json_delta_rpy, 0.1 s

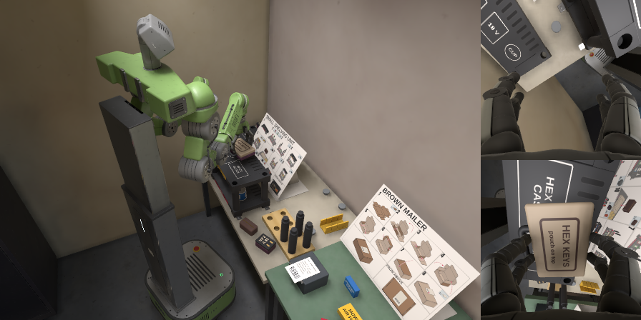R 418 -27 1021, 0 -1 -100, 99 -11 0, 88, tips 19 -53 147, 18 51 147, -18 51 147, -18 -53 147. L 421 289 1000, 0 0 -100, -81 -59 0, 126, tips 19 72 147, 18 -72 147, -18 -72 147, -18 72 147. Base. Camera -490 -1077 2022, 51 60 -62, 74 -67 -3

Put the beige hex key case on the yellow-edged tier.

{"right": {"position": {"x": -6.9, "y": 20.1, "z": -2.8}, "rotation": {"roll": -0.1, "pitch": 0.0, "yaw": -3.4}, "grip": 0.58}}
